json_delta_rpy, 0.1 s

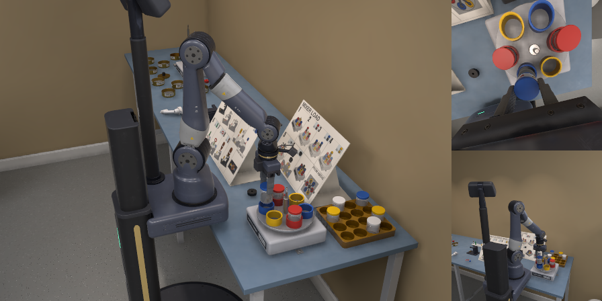R 285 -131 184, -1 1 -100, 0 -100 -1, 46. Base. Camera -284 -1394 1111, 28 83 -49, 94 -33 -2

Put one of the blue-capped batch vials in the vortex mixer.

{"arm": {"position": {"x": 0.1, "y": 0.0, "z": -6.1}, "grip": 0.32}}
